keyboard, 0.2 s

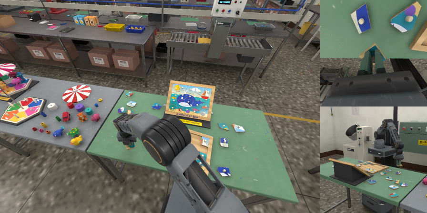R -172 691 361, 0 100 0, 100 0 -3, 11. Base. Camera 775, 0 74 68, 100 0 0

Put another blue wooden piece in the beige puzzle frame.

> d50 s3 q9 x11
